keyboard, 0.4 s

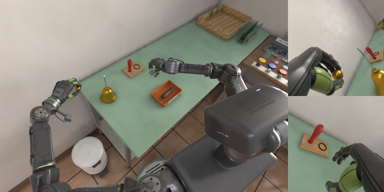R 109 730 707, -8 97 21, -41 -22 88, 50, tips 15 14 124, 24 79 126, 7 80 125, -10 40 66, -21 39 60. L -285 644 480, 21 74 64, -21 68 -70, 18, tips 15 -30 124, 21 -63 126, 4 -63 125, -13 -57 122, -28 -59 109. Base. Camera 855, 6 82 57, 100 -7 0

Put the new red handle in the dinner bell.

R> a21 r2 w20 k4 e6 j13 x1 L> x15
